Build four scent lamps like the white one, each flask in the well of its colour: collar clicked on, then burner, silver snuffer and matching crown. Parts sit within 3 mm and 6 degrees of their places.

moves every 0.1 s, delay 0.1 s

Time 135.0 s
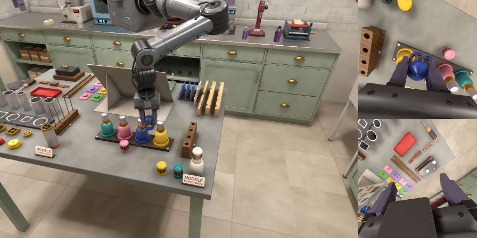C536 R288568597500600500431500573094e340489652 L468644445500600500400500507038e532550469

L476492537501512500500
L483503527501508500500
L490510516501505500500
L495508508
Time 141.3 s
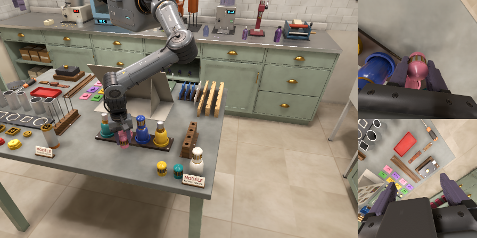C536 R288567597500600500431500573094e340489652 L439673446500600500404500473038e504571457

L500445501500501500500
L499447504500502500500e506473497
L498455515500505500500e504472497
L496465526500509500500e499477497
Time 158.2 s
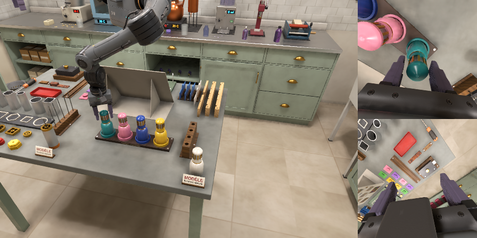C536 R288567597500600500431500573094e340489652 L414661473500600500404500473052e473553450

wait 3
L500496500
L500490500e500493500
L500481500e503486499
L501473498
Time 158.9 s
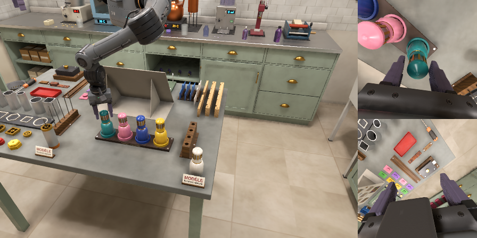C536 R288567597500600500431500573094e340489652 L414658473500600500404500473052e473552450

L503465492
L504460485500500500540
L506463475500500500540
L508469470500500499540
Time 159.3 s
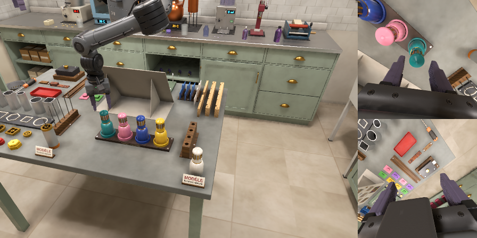C536 R288567597500600500431500573094e340489652 L415644469500600500404500473052e479544450

L507479475500500499540
L504488484500500500534
L502495493
hold
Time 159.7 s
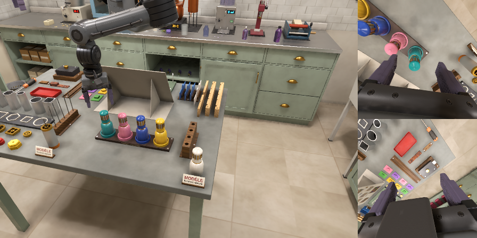C536 R288567597500600500431500573094e340489652 L418633459500600500404500473089e486540451

hold
hold
L500500500
hold
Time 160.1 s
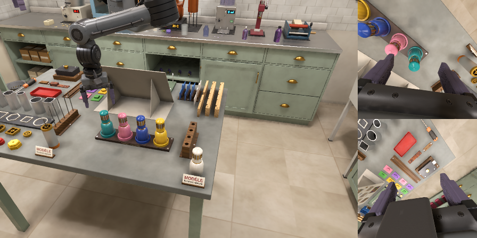C536 R288567597500600500431500573094e340489652 L418633459500600500404500473094e487540451

hold
hold
hold
hold
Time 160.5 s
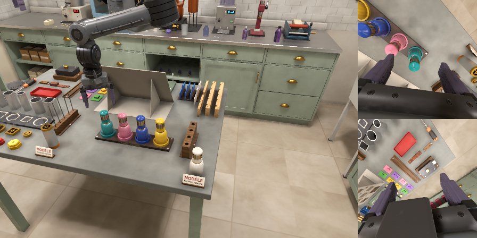C536 R288567597500600500431500573094e340489652 L418633459500600500404500473094e487540451

hold
hold
hold
hold
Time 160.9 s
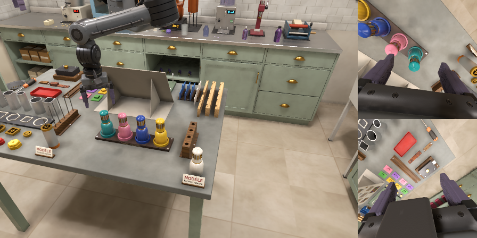C536 R288567597500600500431500573094e340489652 L418633459500600500404500473094e487540451

done
